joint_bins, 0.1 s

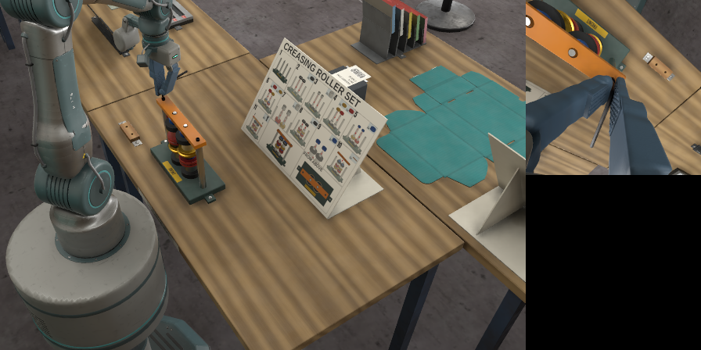R joints -24 4 121 1 57 16, 382 162 214, -4 -1 -100, -15 99 0, 4. Torso joints 158. Base. Camera -264 -873 1111, 49 50 -71, 71 -70 0

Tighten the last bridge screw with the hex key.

127 129 127 127 129 87 0 128 128 128 128
